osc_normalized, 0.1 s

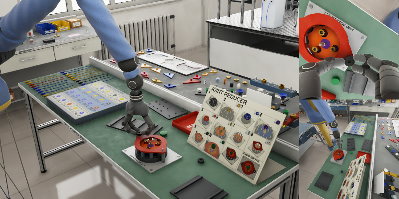R 178 -867 76, 0 -1 -100, 14 99 -1, 19, tips 0 -23 158, 15 20 160, -15 18 159. Base. Camera -1156 -1422 905, 85 32 -41, 32 -94 -6

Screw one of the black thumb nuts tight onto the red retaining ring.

[-0.004, -0.001, 0.000, -0.001, 0.001, -0.297, 0.94, 0.000, 0.000, 0.000, 0.000, 0.000, 0.000, 0.000, 0.000, 0.000, 0.000, 0.000, 0.000]
